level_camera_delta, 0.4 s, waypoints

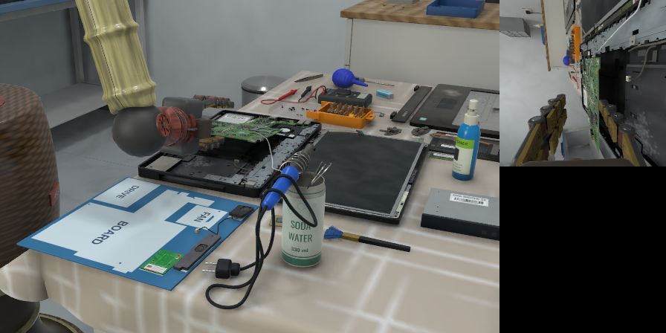R -58 378 1114, 37 26 89, -10 97 -24, 56. Base. Camera 457, 0 39 92, 100 -1 0

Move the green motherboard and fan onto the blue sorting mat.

R503501508501500500499
